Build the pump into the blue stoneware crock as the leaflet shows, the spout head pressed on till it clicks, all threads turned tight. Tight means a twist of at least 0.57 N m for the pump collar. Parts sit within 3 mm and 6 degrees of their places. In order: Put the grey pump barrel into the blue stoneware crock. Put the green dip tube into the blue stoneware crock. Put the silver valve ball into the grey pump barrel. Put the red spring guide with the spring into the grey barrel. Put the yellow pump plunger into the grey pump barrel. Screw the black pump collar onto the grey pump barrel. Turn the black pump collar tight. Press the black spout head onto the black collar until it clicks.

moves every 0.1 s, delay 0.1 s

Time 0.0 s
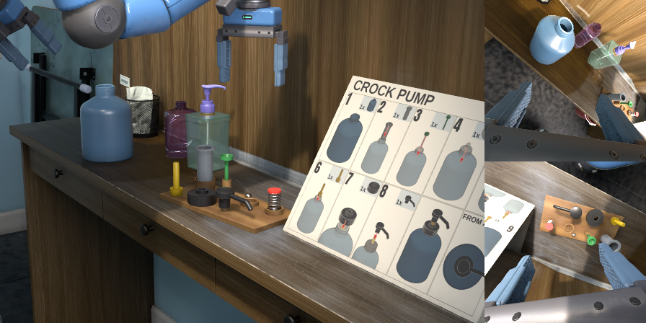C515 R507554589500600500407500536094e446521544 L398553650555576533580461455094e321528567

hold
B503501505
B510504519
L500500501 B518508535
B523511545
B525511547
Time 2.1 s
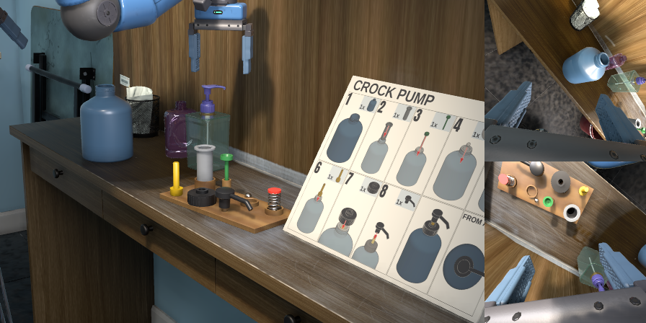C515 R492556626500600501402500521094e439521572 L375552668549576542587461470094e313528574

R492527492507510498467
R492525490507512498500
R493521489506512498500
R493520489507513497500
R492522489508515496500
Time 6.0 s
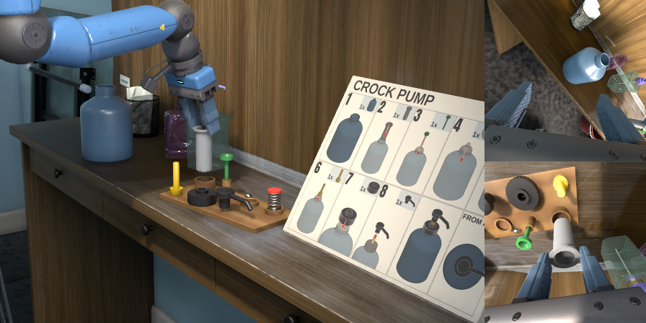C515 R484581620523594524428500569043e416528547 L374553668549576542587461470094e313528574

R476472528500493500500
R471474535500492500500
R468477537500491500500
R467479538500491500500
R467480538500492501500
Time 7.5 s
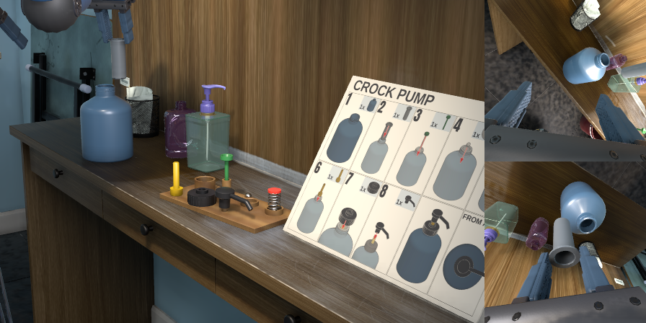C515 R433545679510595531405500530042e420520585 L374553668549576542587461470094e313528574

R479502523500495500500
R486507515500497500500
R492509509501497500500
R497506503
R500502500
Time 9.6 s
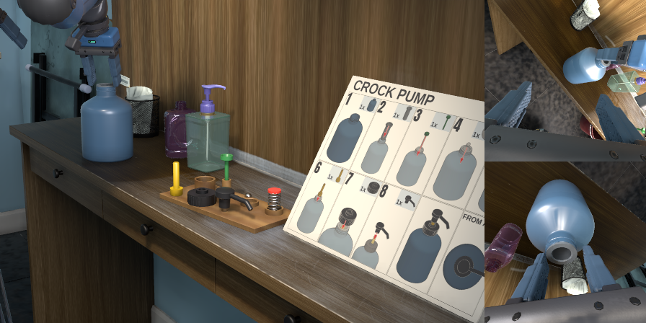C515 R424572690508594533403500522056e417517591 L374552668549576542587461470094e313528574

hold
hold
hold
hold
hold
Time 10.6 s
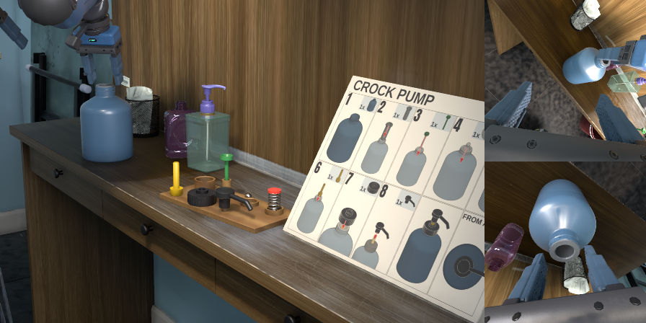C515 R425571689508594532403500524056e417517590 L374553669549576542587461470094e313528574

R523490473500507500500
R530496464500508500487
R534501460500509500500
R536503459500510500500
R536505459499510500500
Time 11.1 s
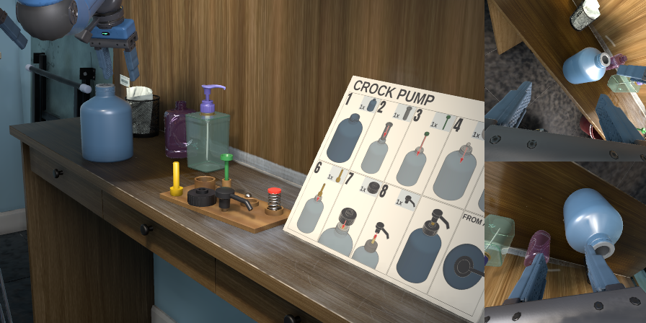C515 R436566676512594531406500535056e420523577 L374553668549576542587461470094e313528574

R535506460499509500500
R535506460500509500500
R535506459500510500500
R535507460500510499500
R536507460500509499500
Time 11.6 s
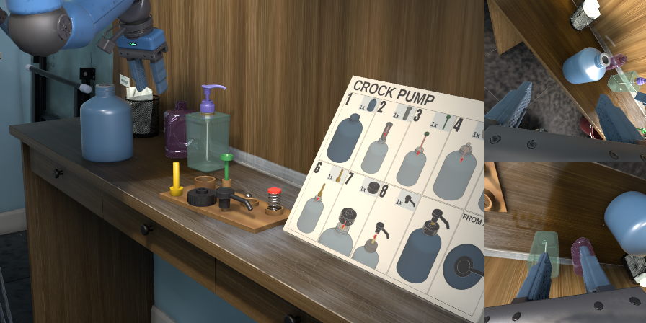C515 R457570651517594528415499553043e421527560 L374553668549576542587461470094e313528574

R536507460500509500500
R535508460499510500500
R535509460499510499500
R535510460500510499500
R535512461500510500500
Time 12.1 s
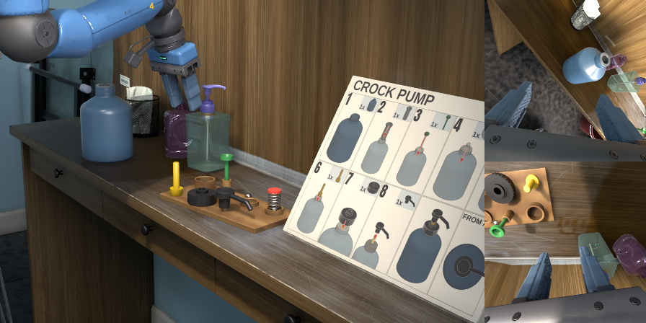C515 R477574628522594525426500567043e417528549 L374553668549576542587461470094e313528574

R534515462499509500500
R529518467499508499500
R523519474500507499500
R515517483500505500500
R508512491500504500500
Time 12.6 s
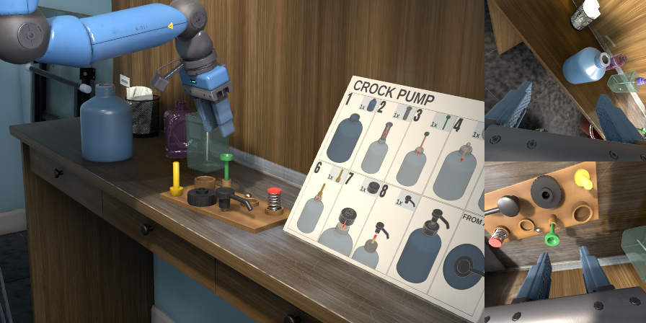C515 R494583609526594521438499578043e416528547 L374553668549576542587461470094e313528574

R504506496
hold
hold
hold
R500504501
R501508501
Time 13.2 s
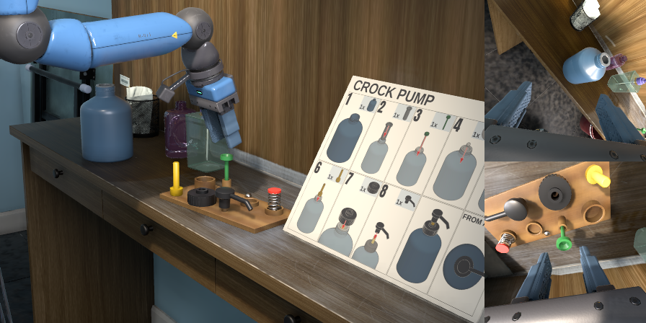C515 R496586606526594520441499581043e416528547 L374553668549576542587461470094e313528574

R501512501499500500500
R502515502
R501514502
R501509501500500500470
R501504500
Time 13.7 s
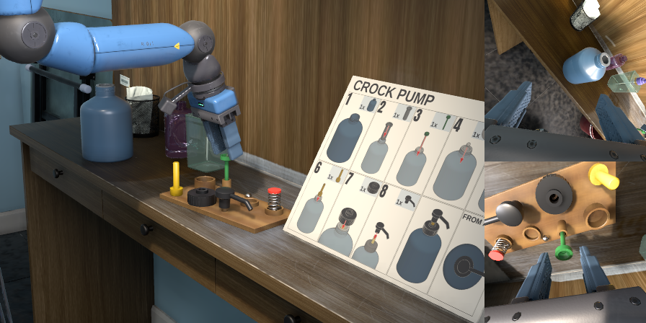C515 R497592607526595519441500581043e417528549 L374553668549576542587461470094e313528574

hold
R500500500
hold
hold
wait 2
R500494500
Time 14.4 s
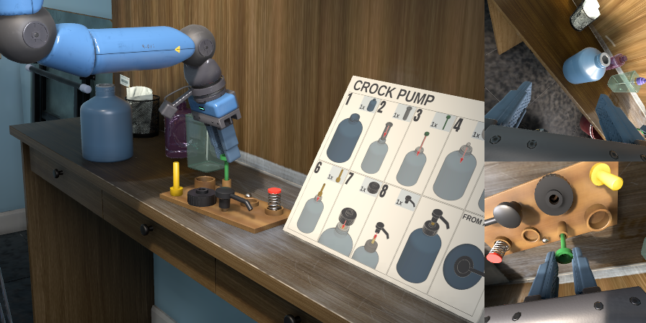C515 R497594607526595519441500581024e418528549 L374553668549576542587461470094e313528574

R500487500
R500478500
R499470500
R497468503500498500500
R493470508500496500500
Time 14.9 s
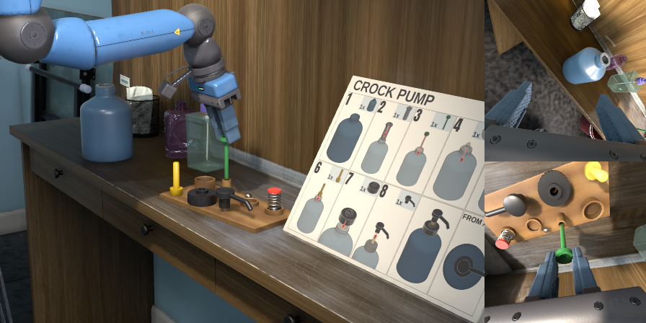C515 R497583608526594519441500580024e417528548 L374553668549576542587461470094e313528574

R485473517500494500500
R477475527500493500500
R471479533500492500500
R468481536500491500500
R467483537501491500500
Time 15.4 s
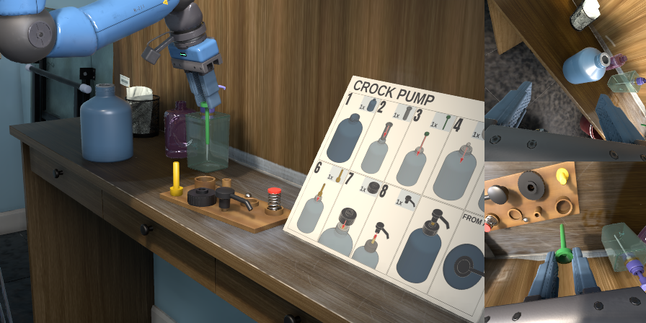C515 R485569620524594522431501572024e418528549 L374553668549576542587461470094e313528574

R467484538501491501500
R467485538500491501500
R467485538500491500500
R467486537500490500500
R466485537500490501500
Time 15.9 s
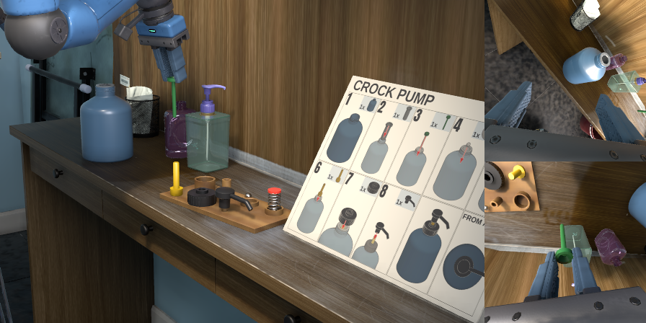C515 R467561641520594526419501559024e421527556 L374553668549576542587461470094e313528574

R466484538501491501500
R467484537501491501500
R467484537500491500500
R467485537500491500500
R467484537500491500500
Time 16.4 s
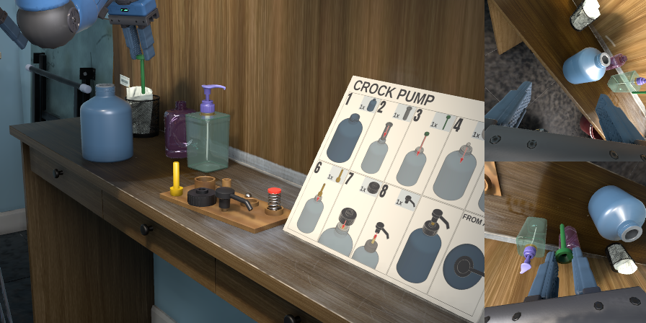C515 R448552662515594529410501544024e422525570 L374553668549576542587461470094e313528574

R467484537500491501500
R466486537501491501500
R467490537501491500500
R471498532500493500500
R477505525500494500500
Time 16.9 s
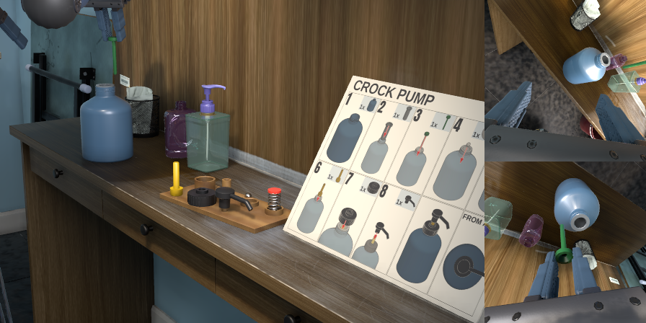C515 R430545683510594531404500528024e420518588 L374553668549576542587461470094e313528574

R485509516501495500500
R492509508
R497505503500499501500
hold
hold
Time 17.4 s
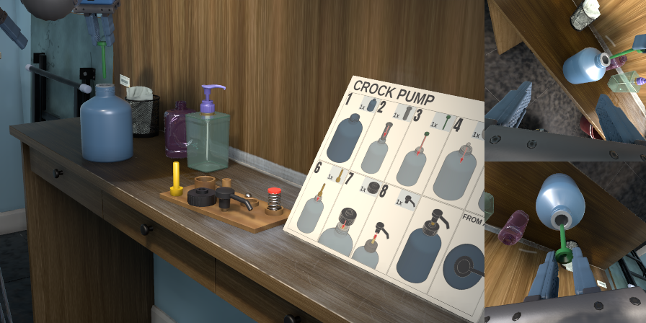C515 R424549689507594532403500523024e418515594 L374553668549576542587461470094e313528574

hold
R500506501
R500512501
R500517500
R500520500
R500526500
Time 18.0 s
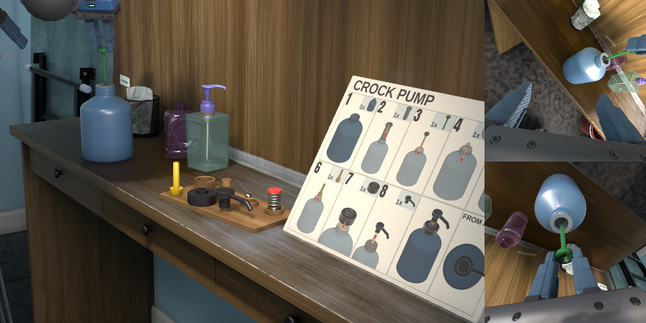C515 R424554690507595532403500523024e418516593 L374553668549576542587461470094e313528574

R500531499
R500527499
R501520500
R500515500
R500511499501500500515
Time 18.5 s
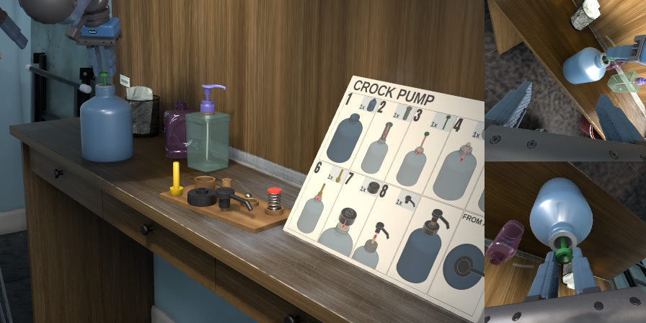C515 R424568690507595532403500523024e418517591 L374553668549576542587461470094e313528574

R500506499
hold
hold
hold
hold
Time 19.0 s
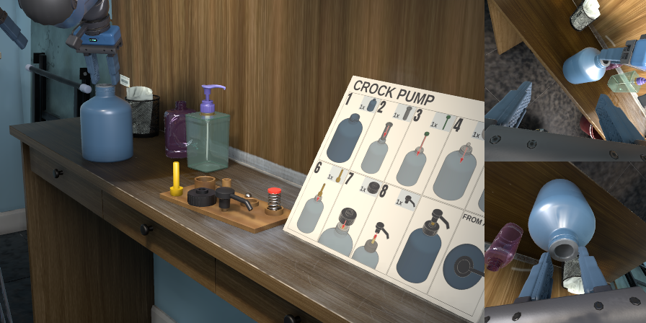C515 R424571690507594533403500523039e418517591 L374553668549576542587461470094e313528574

hold
hold
hold
hold
hold
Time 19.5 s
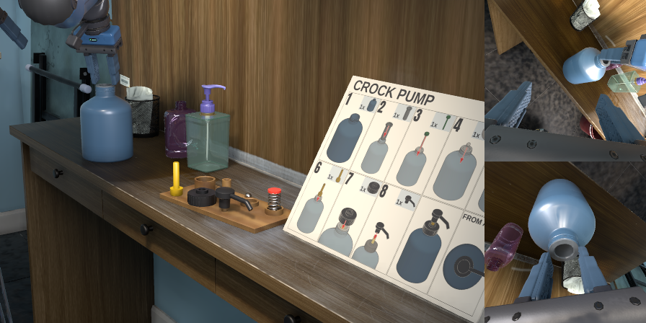C515 R424571690507594533403500523039e418517591 L374553668549576542587461470094e313528574

hold
hold
R500494500
R502488498
R508486491
R515490483499499500500
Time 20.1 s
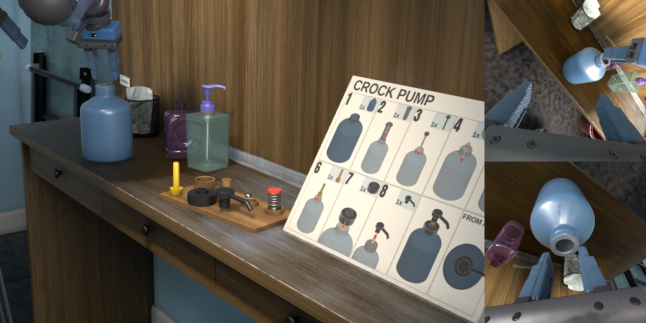C515 R425568689507594533403500523039e418517590 L374553668549576542587461470094e313528574

R524497473
R532504466500499500489
R536509462
R537511461
R537512461499499499500
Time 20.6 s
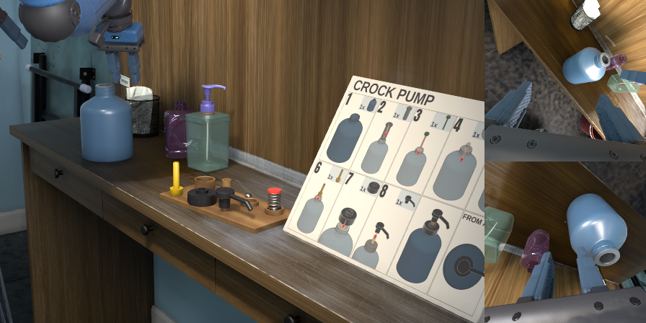C515 R441569672507594532402500521028e421523577 L374553668549576542587461470094e313528574

R536512462
R536513462
R536513462500499500500
R537514462
R537514462
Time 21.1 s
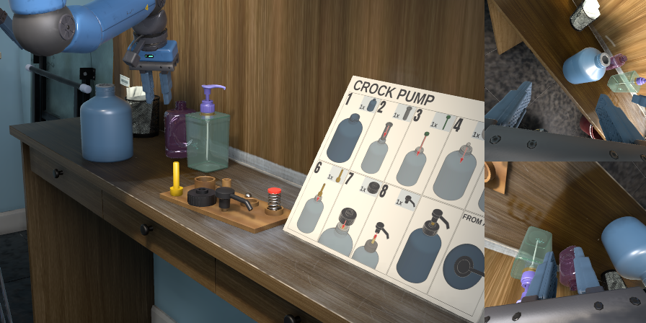C515 R461576650506595532402500519028e422527561 L374553668549576542587461470094e313528574

R536514462
R536515462499499500500
R536516463
R536517463
R536518463500499499500
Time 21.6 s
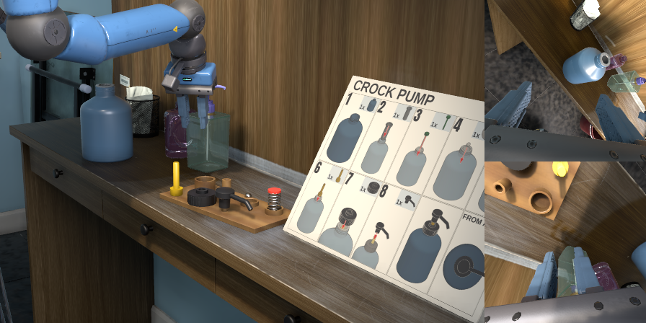C515 R481585629505595532402499518028e422527554 L374553668549576542587461470094e313528574

R535518463
R535519464
R534521465499499499500
R529523469
R524523475
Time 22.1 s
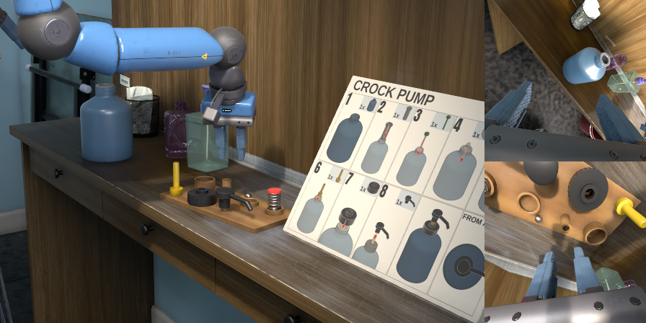C515 R500596609505595532401500516028e426527553 L374552668549576542587461470094e313528574

R516519484499500500500
R509512491
R504506496
hold
hold
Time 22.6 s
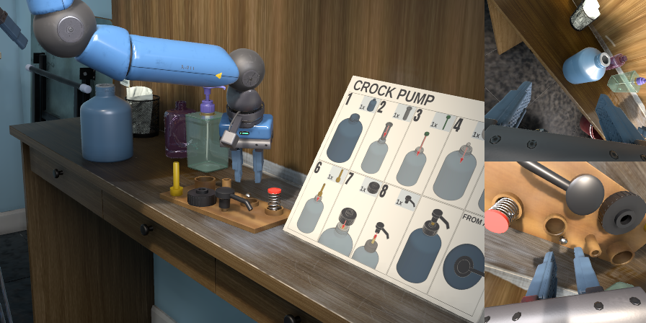C515 R507603603505595531401500516028e432526554 L374553668549576542587461470094e313528574

hold
hold
R500504500
R500509501
R500514502
R501517503
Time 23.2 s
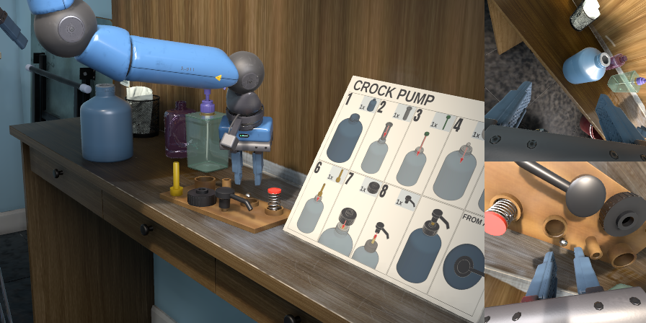C515 R506605603505595531401500516028e433526555 L374553668549576542587461470094e313528574

R501515502
R500510501500500500479
R499505500
R500501500
R500500500
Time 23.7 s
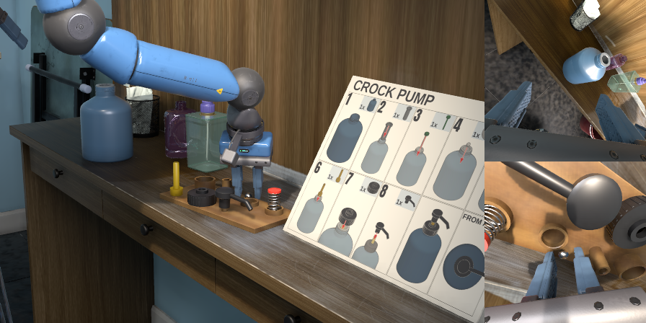C515 R507612604505595531401500516027e436525556 L374553668549576542587461470094e313528574

hold
hold
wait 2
R500494500
R499486501
R496474504500499500500
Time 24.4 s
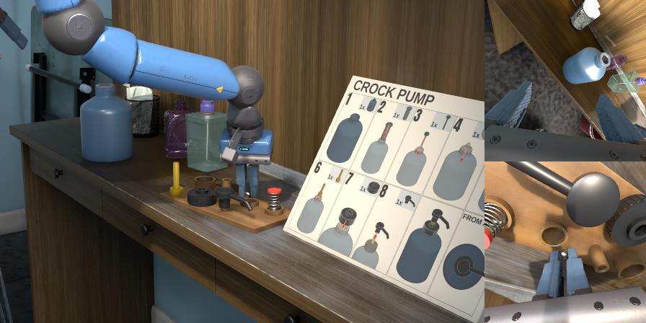C515 R507610604505595531401500516012e435525556 L374553668549576542587461470094e313528574

R492466508500499499500
R488466513501499499500
R483470518
R476473526501499500500
R470475532500499500500
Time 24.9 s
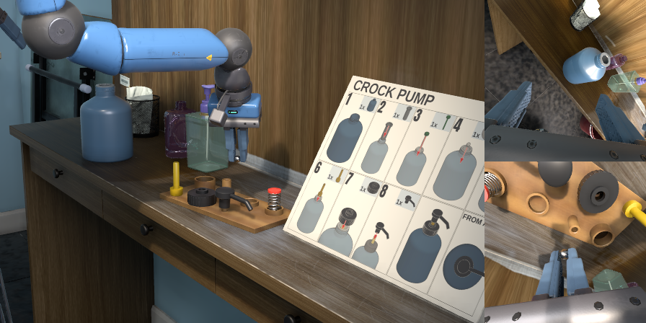C515 R500593611506595532401502515012e428527554 L374553668549576542587461470094e313528574

R467478534500498501500
R466481535499498502500
R465483536
R465483537500499501500
R465484537
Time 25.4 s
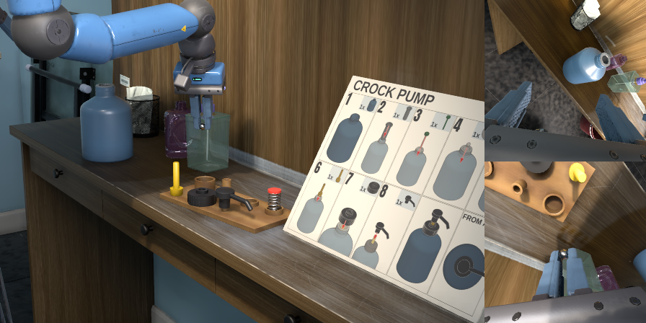C515 R481582630504595530401501512012e424527555 L374553668549576542587461470094e313528574

R465485537501498500500
R465485537
R464486536
R464485536500499501500
R465485536500498501500
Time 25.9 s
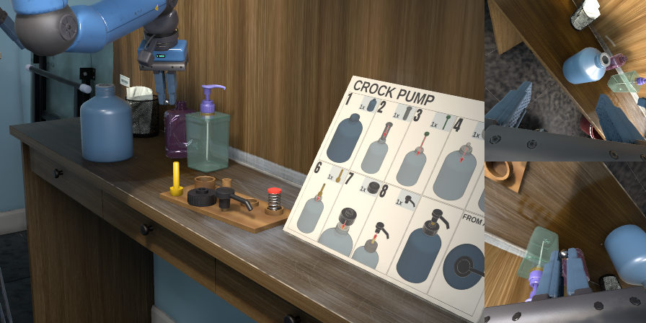C515 R464575649504595531401501511012e423527561 L374553668549576542587461470094e313528574

R465485537
R465486537500499500500
R465486536500498500500
R464486536
R464488537
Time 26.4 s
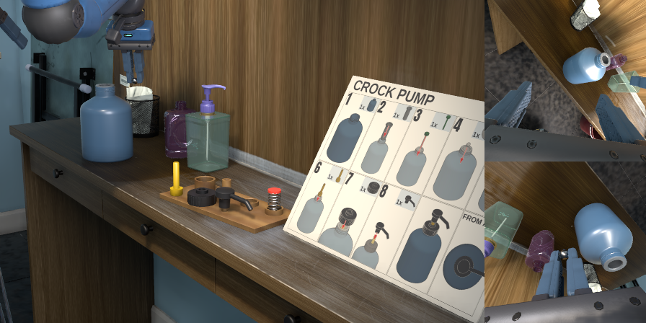C515 R442566672503595531400500507012e423523575 L374553668549576542587461470094e313528574

R465491536501499500500
R469498531
R475505525500499500500
R483509517500499501500
R490509510
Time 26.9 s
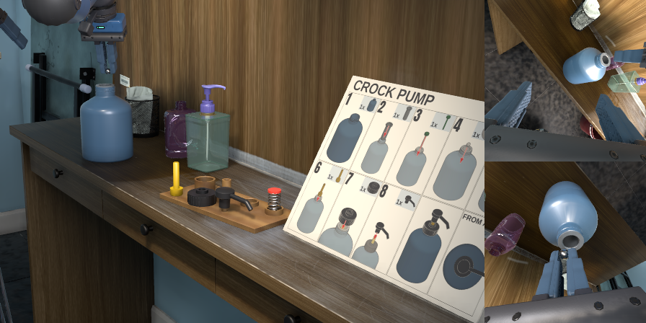C515 R426565689502595531400501506012e419517590 L374553668549576542587461470094e313528574

R496505504
hold
hold
R500504499
R500508499
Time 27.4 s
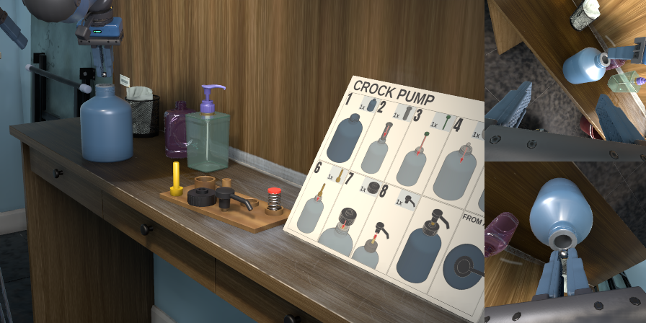C515 R424567690502595531400500506012e419516592 L374553668549576542587461470094e313528574

R501509499
R501508500500500500515
R500505500
hold
hold
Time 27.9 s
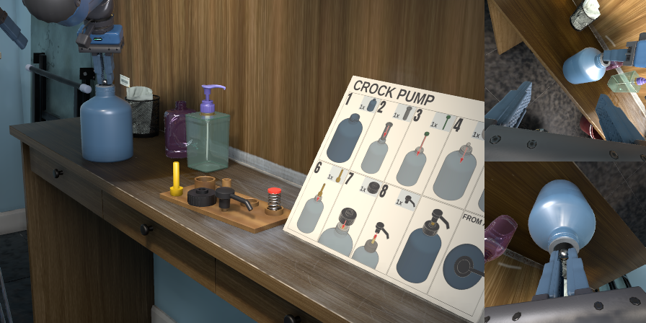C515 R424571690502595531400500506012e419516592 L374553668549576542587461470094e313528574

hold
hold
hold
hold
hold
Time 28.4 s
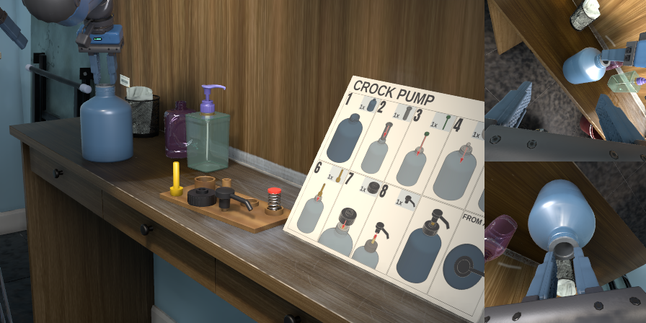C515 R424571690502595531400500506027e419516592 L374553668549576542587461470094e313528574

R501494499
R502488497500501500500
R507487491500504500500
R514490484500506500500
R523496475500508500500
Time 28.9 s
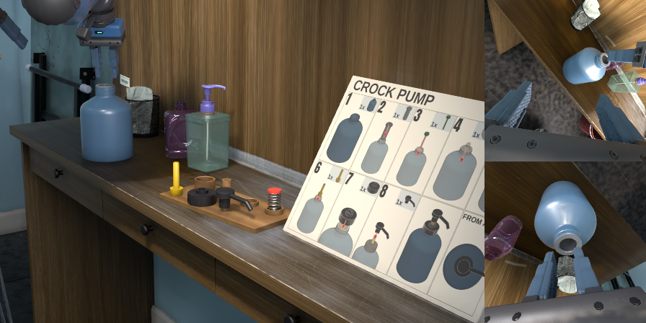C515 R426567688503595531400500510027e419517591 L374553668549576542587461470094e313528574

R530502466500510500500
R534505462501512499500
R535507461501512499516
R535509461500512500500
R535509461500513500500
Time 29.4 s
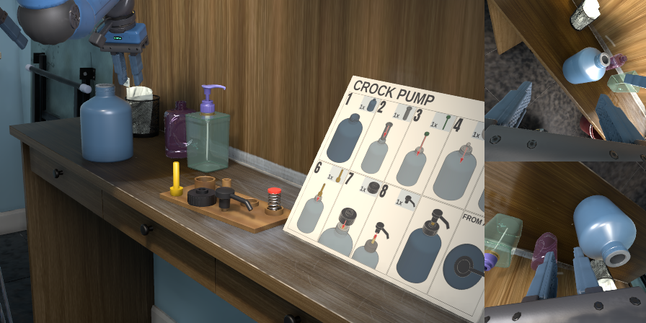C515 R444569668509595531404500529027e421524574 L374553668549576542587461470094e313528574

R535509461500513500500
R535508461500512500500
R535508460500512499500
R535509460500512499500
R535509461500512499500
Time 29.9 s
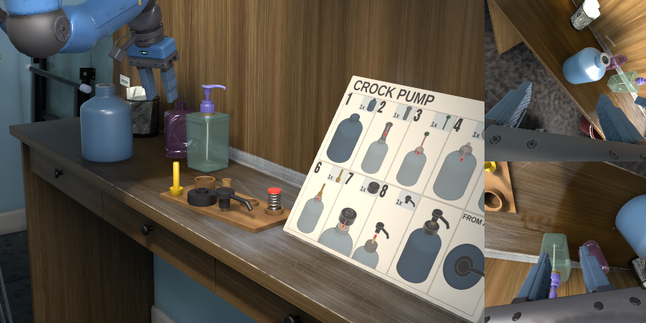C515 R463574646517594528414500551043e421527559 L374553668549576542587461470094e313528574

R535508461500512499500
R535508461500512499500
R535509460500513500500
R535509460500513500500
R535509461500512499500
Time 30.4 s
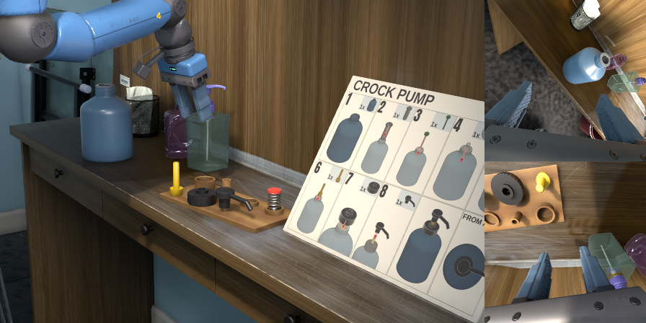C515 R482579624523594524429499570043e418528549 L374553668549576542587461470094e313528574

R535510461499512499500
R534511460499512499500
R534511460500512499500
R535511461500513499500
R535513462499513499500
